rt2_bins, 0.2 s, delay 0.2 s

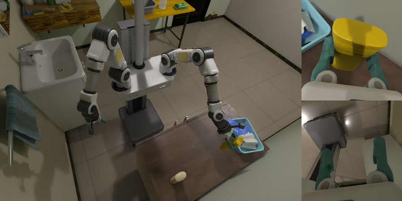R 269 -400 957, 0 0 -100, 0 -100 0, 72. L 683 250 974, 79 30 -53, 38 -92 5, 55. Camera 696 -326 1741, -48 30 -83, 43 90 7

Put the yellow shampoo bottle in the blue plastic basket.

0 128 128 128 128 128 128 0 139 160 130 132 116 100 103
